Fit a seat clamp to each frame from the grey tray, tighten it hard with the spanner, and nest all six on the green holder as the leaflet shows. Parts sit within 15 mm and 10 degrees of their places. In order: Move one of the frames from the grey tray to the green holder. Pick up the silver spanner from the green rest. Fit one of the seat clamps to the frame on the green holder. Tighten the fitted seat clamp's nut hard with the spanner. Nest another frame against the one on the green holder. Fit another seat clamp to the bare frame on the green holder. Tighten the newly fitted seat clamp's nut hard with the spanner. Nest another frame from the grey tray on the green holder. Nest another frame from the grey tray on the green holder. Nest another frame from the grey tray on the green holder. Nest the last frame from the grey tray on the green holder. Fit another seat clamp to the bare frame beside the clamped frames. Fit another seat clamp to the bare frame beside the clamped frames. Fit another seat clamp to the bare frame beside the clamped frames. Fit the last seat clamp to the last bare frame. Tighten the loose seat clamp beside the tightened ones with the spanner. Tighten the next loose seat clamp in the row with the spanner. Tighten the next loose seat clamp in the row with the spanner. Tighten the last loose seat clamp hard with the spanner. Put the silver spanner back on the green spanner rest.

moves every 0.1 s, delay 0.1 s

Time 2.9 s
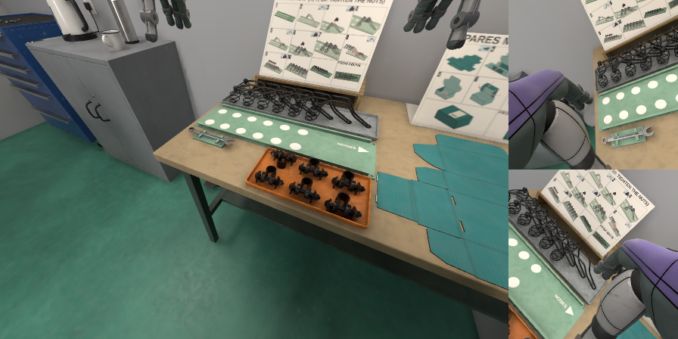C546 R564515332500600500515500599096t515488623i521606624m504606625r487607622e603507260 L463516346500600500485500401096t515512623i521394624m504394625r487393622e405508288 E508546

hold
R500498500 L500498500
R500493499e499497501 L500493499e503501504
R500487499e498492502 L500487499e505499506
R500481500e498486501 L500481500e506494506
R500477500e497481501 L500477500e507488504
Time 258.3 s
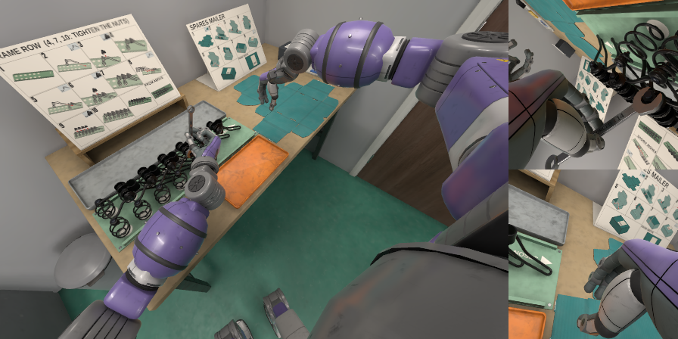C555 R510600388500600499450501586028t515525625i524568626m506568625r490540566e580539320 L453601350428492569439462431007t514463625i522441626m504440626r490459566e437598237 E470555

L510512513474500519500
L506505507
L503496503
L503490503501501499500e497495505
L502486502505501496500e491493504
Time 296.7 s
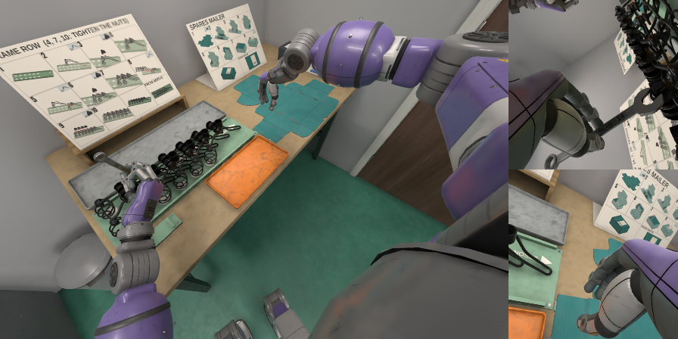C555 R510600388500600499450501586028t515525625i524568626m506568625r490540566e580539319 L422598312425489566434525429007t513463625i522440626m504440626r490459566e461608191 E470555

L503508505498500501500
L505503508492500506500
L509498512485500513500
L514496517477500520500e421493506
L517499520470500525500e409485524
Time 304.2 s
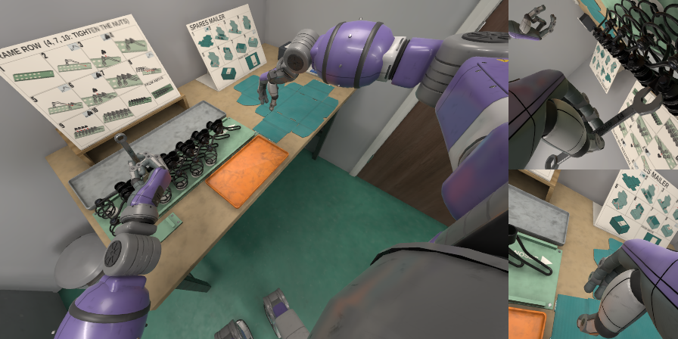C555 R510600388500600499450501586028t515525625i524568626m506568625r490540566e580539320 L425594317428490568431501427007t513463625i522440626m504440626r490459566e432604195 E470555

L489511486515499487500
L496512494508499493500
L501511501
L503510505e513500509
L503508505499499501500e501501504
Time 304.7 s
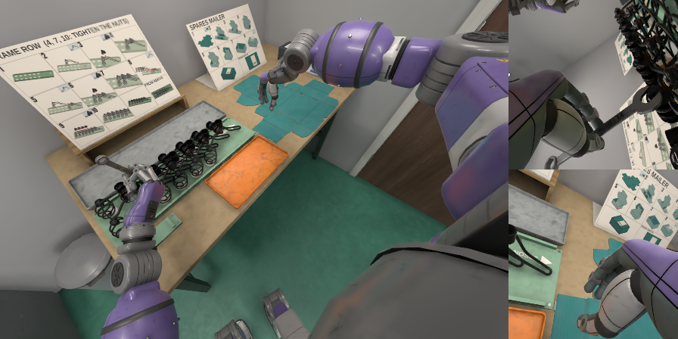C555 R510600388500600499450500586028t515525625i524568626m506568625r490540566e579539320 L422599312426489566433525430007t513463625i522440626m504440626r490459566e466608193 E470555

L505502507493499506500
L508498510487500512500
L511496513482500516500
L512498514479500517500
L510501512480500516500
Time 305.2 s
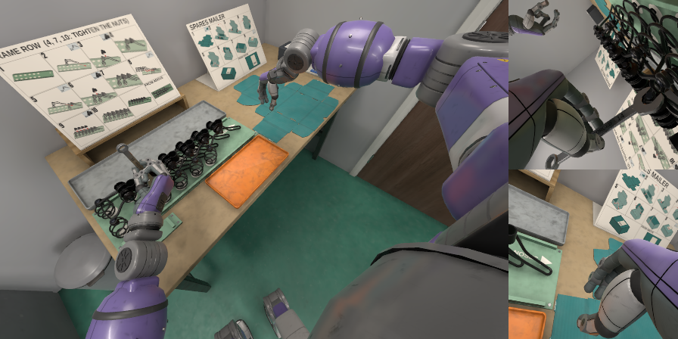C555 R510600388500600499450500586028t515525625i524568626m506568625r490540566e580539320 L426599318427489568432499427007t513463625i522440626m504440626r490459566e448607193 E470555

L507503509484500513500
L506503506489501509500
L503502503494501505500
hold
L500500500
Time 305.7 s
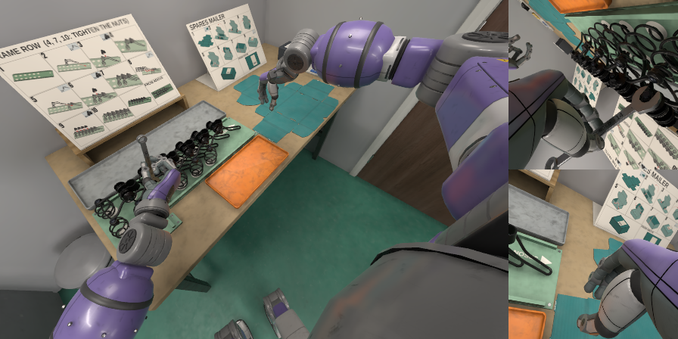C555 R510600388500600499450501586028t515525625i524568626m506568625r490540566e580539320 L429600321429491570435471430007t513463625i522440626m504441626r490459566e425601201 E470555

L499498498502500497500
L498495497504500495500
L498490497504500496500
L499487498503500498500
L499489499
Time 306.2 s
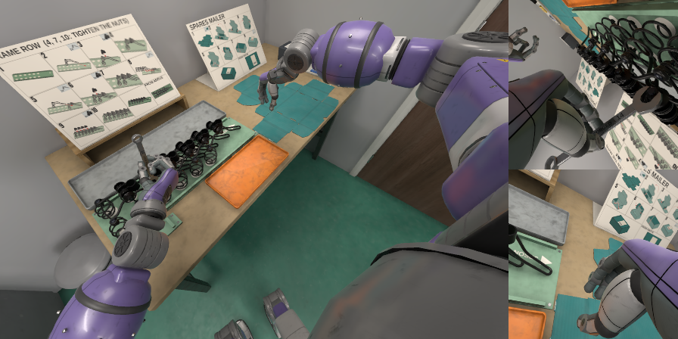C555 R510600388500600499450501586028t515525625i524568626m506568625r490540566e580539319 L429598320429492570433478429007t514463625i522440626m504440626r490459566e426601199 E470555

L499494500
L500498500
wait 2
L500499500
L499494499
L497490496502500499500
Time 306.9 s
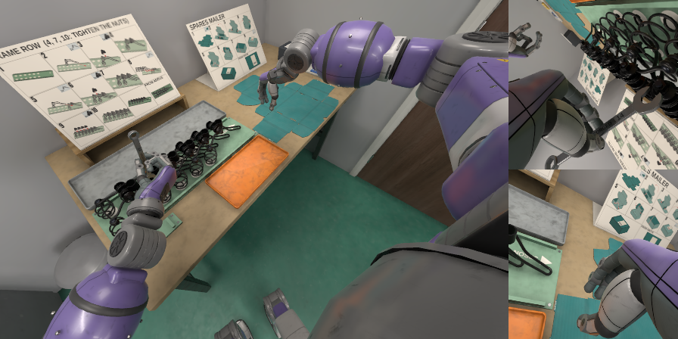C555 R510600388500600499450501586028t515525625i524568626m506568625r490540566e580539319 L428595320429491570433478429007t514463625i522440626m504440626r490459566e425601200 E470555

L488490487507500495500
L479494476512499491500
L472497467517499487500
L468500463519500486500
L469505464517500487500
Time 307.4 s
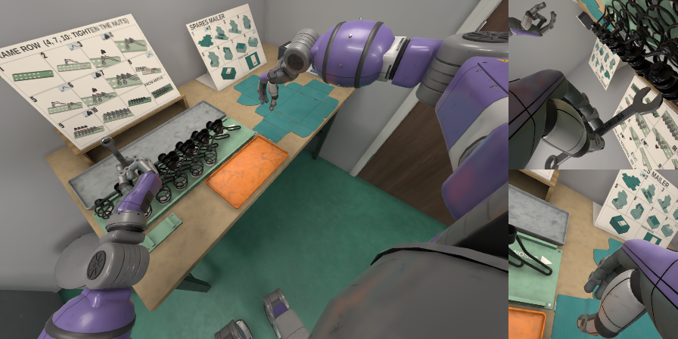C555 R510600388500600499450501586028t515525625i524568626m506568625r490540566e580539319 L421591311427489568432498427007t514463625i522440626m504440626r490459566e430602188 E470555

L474509469514499489500
L484511480509498493500
L492512491
L498507499
L499503500
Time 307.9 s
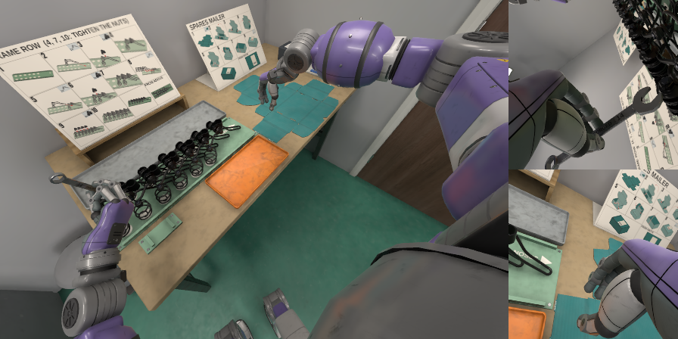C555 R510600388500600499450501586028t515525625i524568626m506568625r490540566e579539319 L410595298425488565434524429007t514463625i522440626m504440626r490459566e459606181 E470555

hold
hold
hold
L501501502499501499500
L502505504
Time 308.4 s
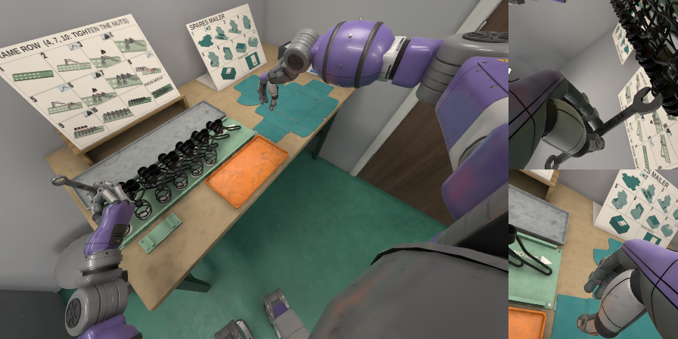C555 R510600388500600499450501586028t515525625i524568626m506568625r490540566e580539319 L409596298425488565435524428007t514463625i522440626m504440626r490459566e460606182 E470555

L503509505500501500500
L503510504
L504507505499500501500
L506502508492500506500
L509498512485500512500
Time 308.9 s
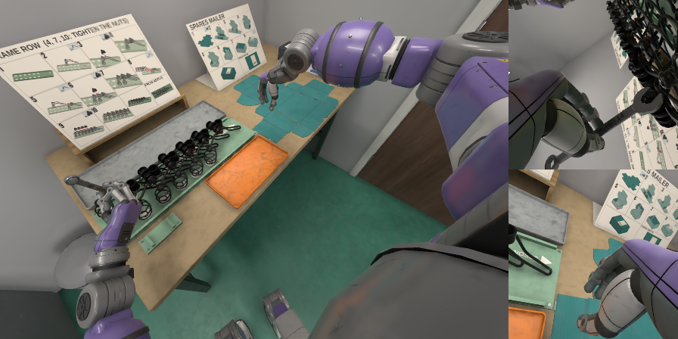C555 R510600388500600499450501586028t515525625i524568626m506568625r490540566e579539319 L411600301425489566434522428007t513463625i522441626m504440626r490459566e462606184 E470555

L511496514481500517500e410482489
L513498515478500519500e403474504
L514502516474500521500e413471523
L516508518469500525500
L517512519466500528500
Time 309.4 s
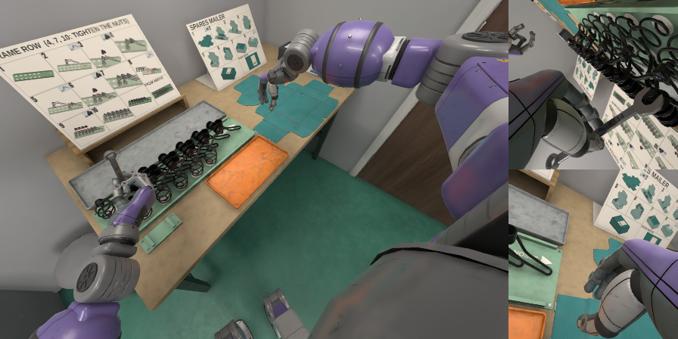C555 R510600388500600499450501586028t515525625i524568626m506568625r490540566e580539320 L418600309429490569435471429007t513463625i522441626m504440626r490459566e423598185 E470555

L515516517467500527500
L512515513472500521500
L506507507485500511500
L503498504
L503491503501500499500
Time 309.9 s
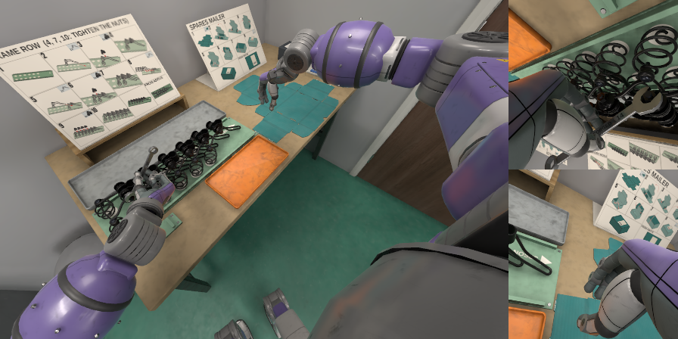C555 R510600388500600499450501586028t515525625i524568626m506568625r490540566e579539319 L424606315431496572455424453007t513463625i522440626m504440626r490459566e411593207 E470555

L504486503503500497500
L499483498510500491500
L492482490519500484500
L482482479530500476500
L477484473536500470500
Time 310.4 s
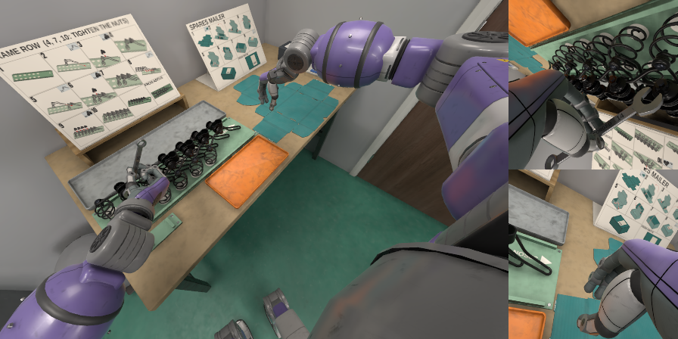C555 R510600388500600499450501586028t515525625i524568626m506568625r490540566e579539319 L422598314430494571443444439007t513463625i522440626m504440626r490459566e411592203 E470555

L479491473534501472500e549518439
L481498476529501477500e579529455
L482504478525501481500
L485508481520500484500
L490511487514499488500
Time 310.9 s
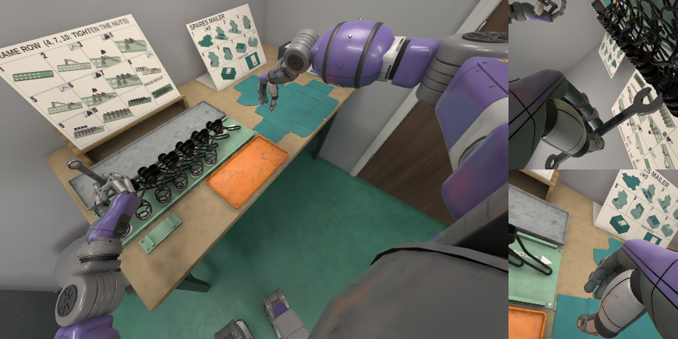C555 R510600388500600499450501586028t515525625i524568626m506568625r490540566e579539319 L411595301427489568432511428007t513463625i522440626m504440626r490459566e439602178 E470555

L496511496508499493500
L501511502
L503509504
L503507505498499502500
L506502508492499507500
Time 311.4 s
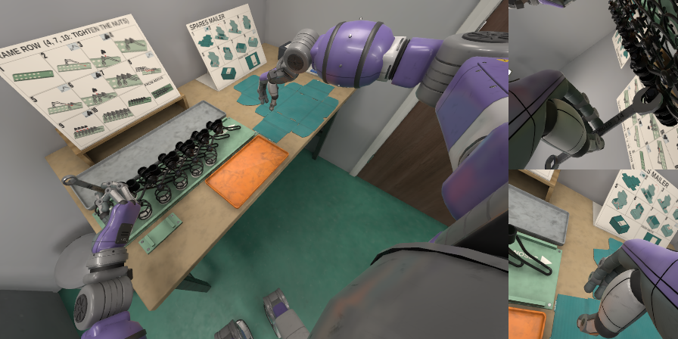C555 R510600388500600499450501586028t515525625i524568626m506568625r490540566e580539319 L411600300426489566434524429007t513463625i522440626m504440626r490459566e460606183 E470555

L509498512485500513500
L512496515480500517500e410482491
L513498515477500520500e402474506
L514502516474500522500e413470525
L516508518469500524500e435474543
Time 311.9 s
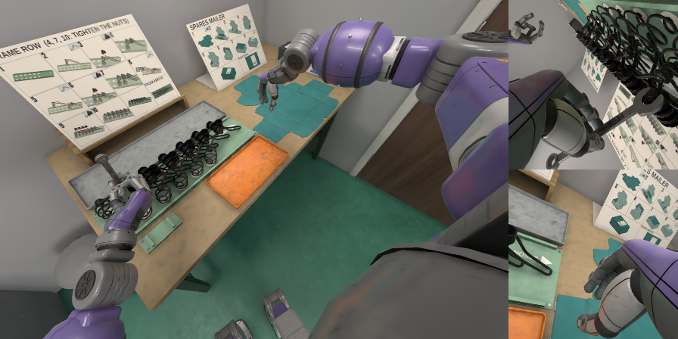C555 R510600388500600499450501586028t515525625i524568626m506568625r490540566e580539320 L417599307428489569433482428007t513463625i522441626m504440626r490459566e430600182 E470555

L516512519466500527500
L515516517467500526500
L512515513473500522500
L507506507486500511500
L503497503
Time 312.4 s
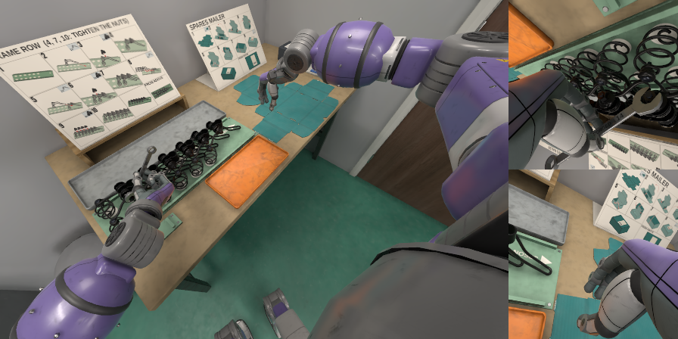C555 R510600388500600499450501586028t515525625i524568626m506568625r490540566e579539319 L424606315431496572455425452007t513463625i522440626m504440626r490459566e411593206 E470555

L503490503501500498500
L502486503504500496500
L498483497511500491500
L491483488520500484500
L481482478531500474500
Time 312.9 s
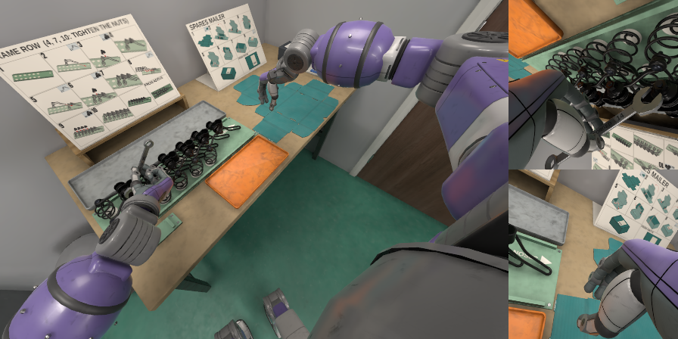C555 R510600388500600499450501586028t515525625i524568626m506568625r490540566e579539319 L424600315431495572448434445007t513463625i522440626m504440626r490459566e411593207 E470555

L477484473536501470500
L478491473534501472500
L481498475530501476500
L483505478525500480500
L486510482519499484500
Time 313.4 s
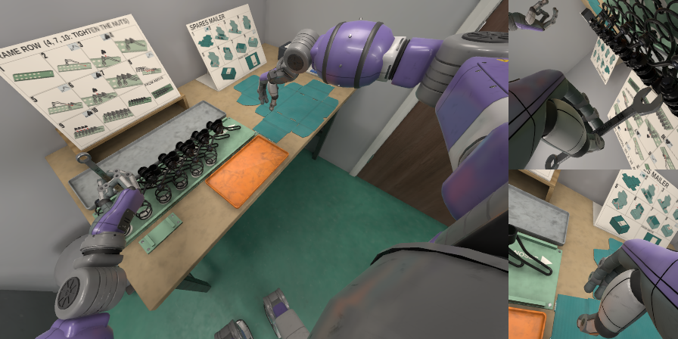C555 R510600388500600499450501586028t515525625i524568626m506568625r490540566e580539320 L414594304428490568431498427007t513463625i522440626m504440626r490459566e429599180 E470555

L490511488514499489500
L496511496508499495500
L501511502
L503509504e506502506
L504506506497500502500e493500500
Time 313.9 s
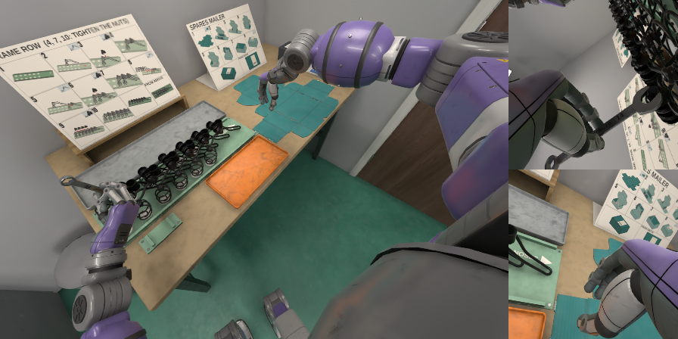C555 R510600388500600499450501586028t515525625i524568626m506568625r490540566e580539319 L410599300426488566434524429007t513463625i522440626m504440626r490459566e461606183 E470555

L507502509490500508500
L510497513483500514500
L512496515479500518500e405480493
L513498515477500520500e404473511
L515504517472500523500e417471531
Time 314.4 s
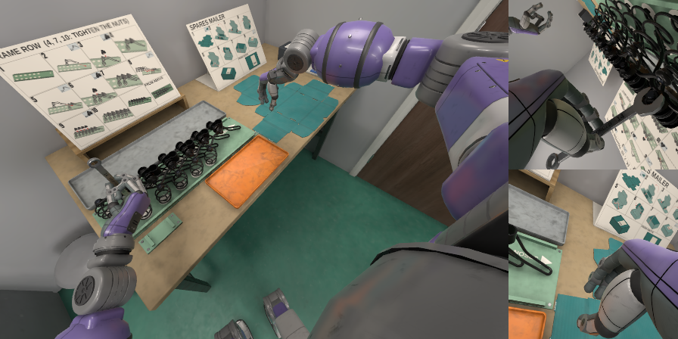C555 R510600388500600499450501586028t515525625i524568626m506568625r490540566e580539320 L415599306428489568432491427007t513463625i522441626m504440626r490459566e438603181 E470555

L517509519467499526500e441476548
L516514519465500528500
L514517516467500526500
L510513511477500518500
L506503506
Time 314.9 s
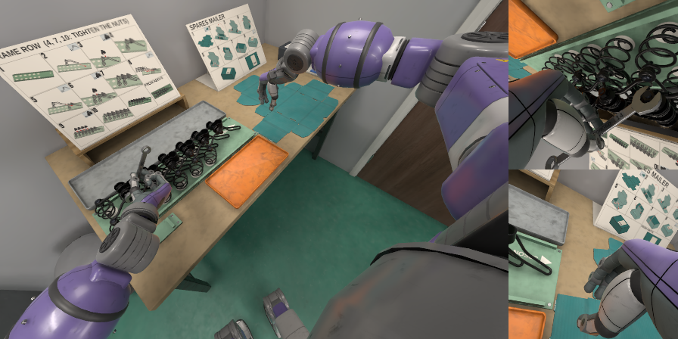C555 R510600388500600499450501586028t515525625i524568626m506568625r490540566e579539319 L423605315431495572452428450007t513463625i522440626m504440626r490459566e412593203 E470555

L503494503
L504489504501500499500
L502486501506500495500
L496483495513500489500
L487482485523500480500
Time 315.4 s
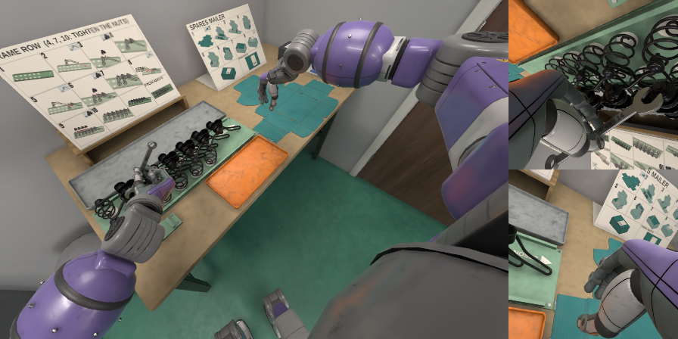C555 R510600388500600499450501586028t515525625i524568626m506568625r490540566e579539319 L425601316431495572451429449007t513463625i522440626m504440626r490459566e412593208 E470555

L479481476534500472500
L477486471537501470500
L480494473533502474500
L481500476529501476500
L485505481520500483500
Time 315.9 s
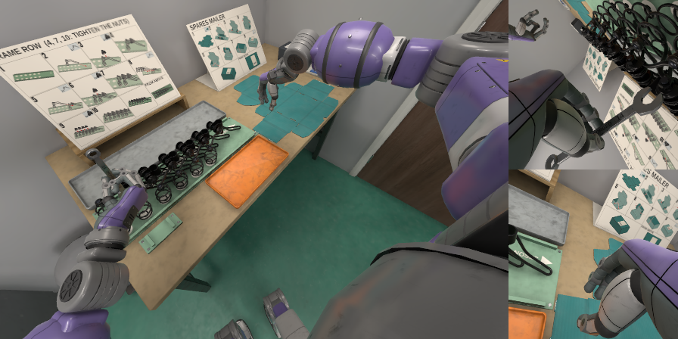C555 R510600388500600499450501586028t515525625i524568626m506568625r490540566e580539320 L415594305428490569432495427007t513463625i522440626m504440626r490459566e423597182 E470555

L492505489
hold
hold
L499501499502499499500
L496503495507498495500
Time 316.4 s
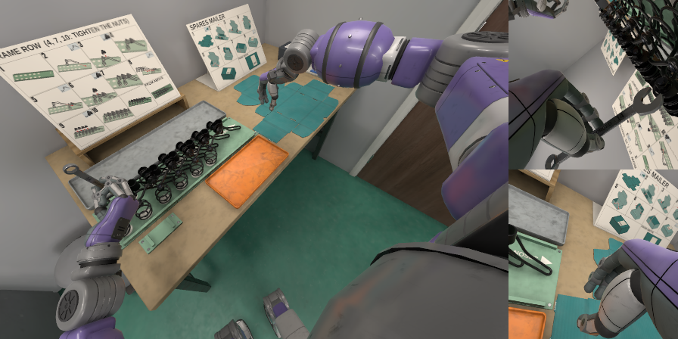C555 R510600388500600499450501586028t515525625i524568626m506568625r490540566e580539319 L411595301427489567432511428007t513463625i522440626m504440626r490459566e445603178 E470555

L494506492511498491500e550509513
L497510495509499493500
L500511501
L502510504
L503508505498499501500
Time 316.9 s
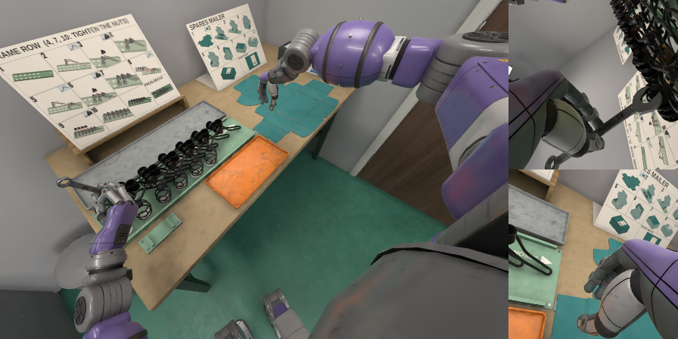C555 R510600388500600499450500586028t515525625i524568626m506568625r490540566e580539319 L410599299424488564435526429007t513463625i522440626m504440626r490459566e462606183 E470555

L506502508492499506500
L509498512485500512500
L511496515479500517500e412486487
L513498517475500520500e397476501
L515503517472500522500e408471523
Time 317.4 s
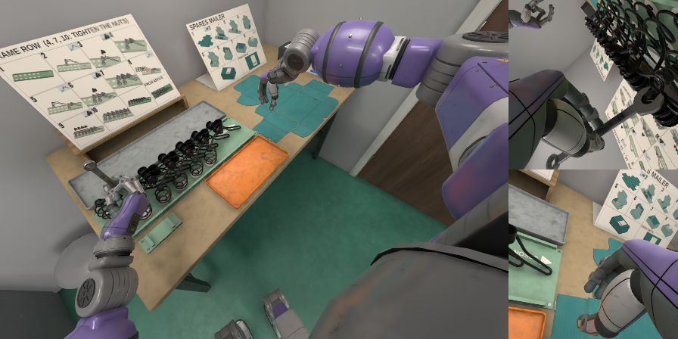C555 R510600388500600499450501586028t515525625i524568626m506568625r490540566e580539320 L415599305426489566434496425007t513463625i522441626m504440626r490459566e444604181 E470555

L516508519468500525500e430474542
L516513519464500528500
L514516517467500525500
L511514513474501520500
L506506507
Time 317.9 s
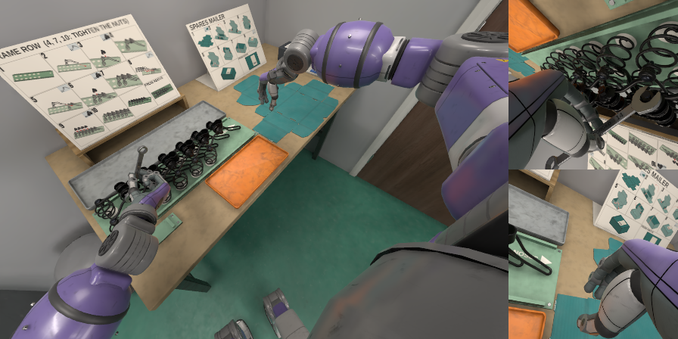C555 R510600388500600499450501586028t515525625i524568626m506568625r490540566e579539319 L422605314430495571451431446007t513463625i522440626m504440626r490459566e413594201 E470555

L503496503
L503490503
L502486502504499496500
L498484497512500490500
L491482487521500482500
